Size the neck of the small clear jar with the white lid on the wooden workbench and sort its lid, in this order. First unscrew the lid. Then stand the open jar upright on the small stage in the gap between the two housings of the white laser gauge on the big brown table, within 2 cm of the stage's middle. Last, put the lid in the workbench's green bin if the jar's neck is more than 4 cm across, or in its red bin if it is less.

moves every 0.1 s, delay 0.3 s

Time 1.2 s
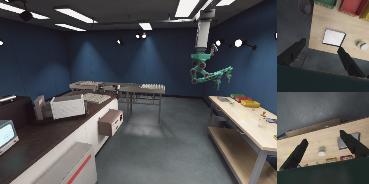C517 R828644766500600500517500598104e749616804 L913631831500600500482500402104e839603878

hold
B503497495
B512491482
B524482465
B534473450
B540467441
B544464435
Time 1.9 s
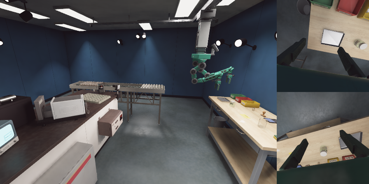C517 R827644759500600500523500597104e751616800 L916631819500600500477500403104e845603870

B543465435
B539468441
B532474452
B522482466
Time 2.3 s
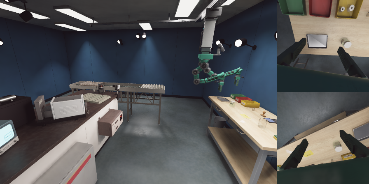C517 R823644729500600500543500590104e756616788 L922630769500600500457500410104e862603838

B510491484
hold
hold
hold
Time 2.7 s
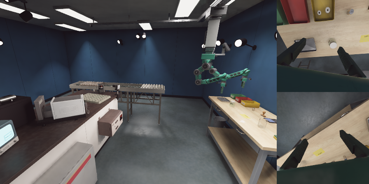C517 R819644717500600500551500586104e758616780 L921630748500600500449500414104e868603819

hold
hold
R500501499498496501500 L499501500500503500486
R500503498496492503500e496498500 L498502499500507500500
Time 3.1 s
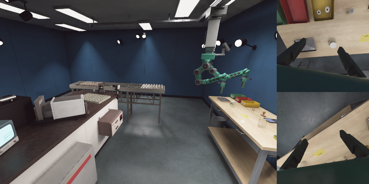C517 R819644718500600500550500586104e757616780 L921631750500600500450500414104e868603819

R501506497492484507500 L496503499500514500500
R502509495488477510500 L495504498500521499500
R503512492483467513500 L493506497500529499500
R505513490480460515500 L490508496501537499500
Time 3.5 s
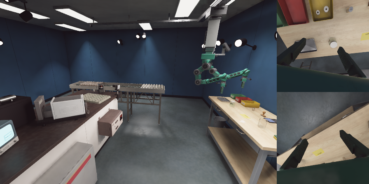C517 R819645717496600494540507591104e756616780 L920631749500600500441500419104e867603819

R508513489477455517500 L488511496501546499500
R511513489476455517500 L487512496501552499500
R513512490477456515500 L486512495501555500500
R516512491478456514500 L485513494501556500500
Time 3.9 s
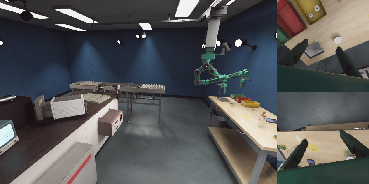C517 R821651713488590458477539589104e748617778 L916635748502600500406502466090e865605820

R517512493479458512500 L486513494501556499500
R519513495480460511500 L486514495501557499500
R520512497481462510500 L486513495501557499500
R521513498482464508500 L487513495501557499500
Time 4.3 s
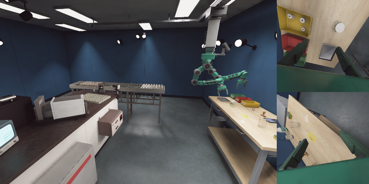C517 R828656709507571430427551545104e734615776 L910640745503600501409502542090e861607821

R521513500484467506500 L486514495502557500500
R520514501485469505500 L486515495502557500500
R522513502486471504500 L486515495502556500500
R522515504487473503500 L486515495501556499500
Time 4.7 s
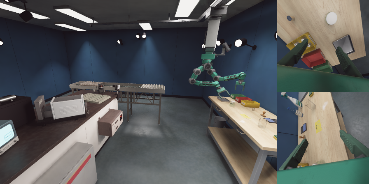C517 R837661709535556425412546493104e724610776 L905646743503600500467501594090e858609822

R521516506488475501500 L487515495501556499500
R521516507489476500500 L487516495502556500500
R520516508489476500500 L487516495502556500500
R520516508490477499500 L488516496502556500500
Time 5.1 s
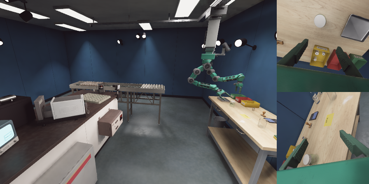C517 R845666711557546432418539457104e722609782 L900651741504600500534499594090e855611823

R518516509491479499500 L489515496501553500500
R518513508491480498500 L489515496501550500500e495508501
R518513509491480498500e531497508 L490516496501550500500e496508501
R518515512491478497500e531509507 L490516497501552500500e496505500
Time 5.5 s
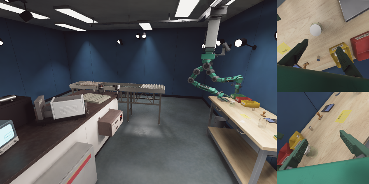C517 R854673715579535450440530426104e729610790 L894659739503600499593497535090e852612823

R518518514491477497500e530519505 L491517497502553500500e496501501
R516518514491476497500 L490518497502554501500
R515518515490475497500 L491518497501551501500
R515517516490474496500 L493516498501546501500
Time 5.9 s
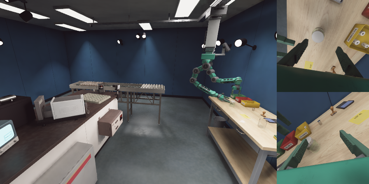C517 R860678720591528469462522410104e740613793 L891664738503600499596497473090e851614824

R513516516491475496500 L495514499501540501500
R510514514491477497500 L496511499500534501500
R508512512492479497500 L497509499500527501500
R505510510494482497500 L497508500500521501500
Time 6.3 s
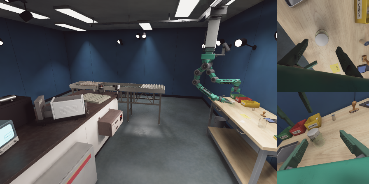C517 R866686728598520503501509400104e753620788 L888672737501600500555500417090e850614824

R503507507496487498500 L498505499500515500500
R502504504498492499500 L499503499500510500500
R501502503499496500500 L499502500
R501501501
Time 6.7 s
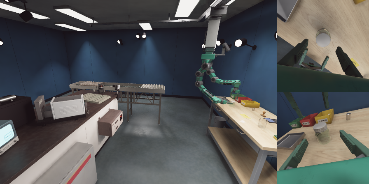C517 R868689731596517523523500403104e761624780 L887674737500600500530500405090e850615824

L500500500500500500500
hold
hold
R503502501 L500502500
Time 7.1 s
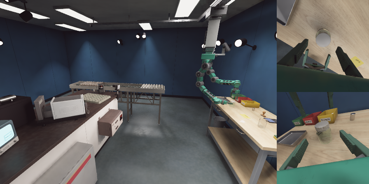C517 R869690732595517525525500403104e762625779 L887675737500600500528500404090e850614824

R507504502 L500505500
R514508503 L500510500
R521511504 L499513499
R526513505 L499517499
R528513506 L499518499
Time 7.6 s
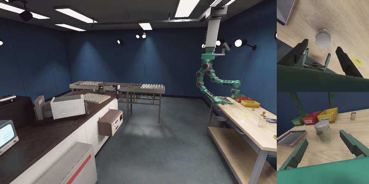C517 R872692733595517525525500403104e763625777 L886677737500600500528500404090e850614824

R527512506 L499518500
R526510506 L500516499
R522507505500499501500 L500513499
R517505504500499501460 L500510500500500500460
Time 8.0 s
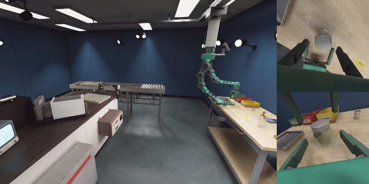C517 R882696735595517525525500403104e767627770 L886684736500600500528500404090e850614823

R511503503500500500460 L500507500500500501460
R507502502500500500460 L500505501500500501460
hold
R501500500500500500460 L500501500500500500460
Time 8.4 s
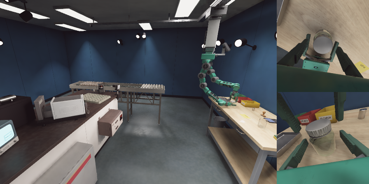C517 R890699737595517526526500403104e772628766 L886688736500600500528500404089e850614823

R500500500500500500460 L500500500500500500460
R500500500500500500460 L499500500500500500460
R500500500500500500460 L500500500500500500490
R500500500500500500490 L500500500500500500490
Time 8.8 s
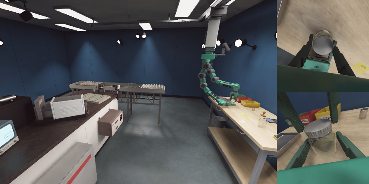C517 R890699737595517526526500403073e772628766 L886689736499600500528500404060e850614823

R500500500500500500490 L500500500500500500490
R500500500500500500490
hold
hold
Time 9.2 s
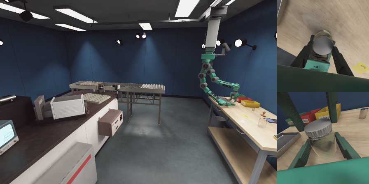C517 R890699737595517526526500403070e772628766 L886689736499600500528500404059e850614823

L500500500500495500500
L500499500500489500500
L500499500500477500500
L500499499500465500500
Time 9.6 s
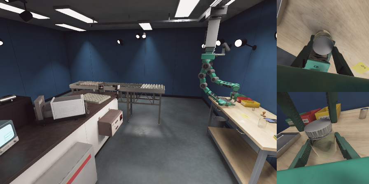C517 R890699737595517526527500404070e772628765 L886689736499600500529500404059e850614823

L500499499500453500500
L500499499500445500500
L500499500500441500500
L500499501500442499500
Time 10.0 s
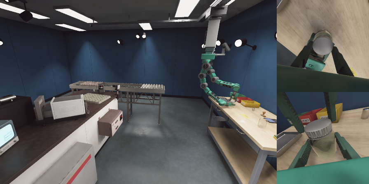C517 R890699737595517527527500404070e773628765 L886688736500600500571500430059e850614823

L500499500500443499500
L500499500500444500500
L500499500500444500500
L500499500500444500500
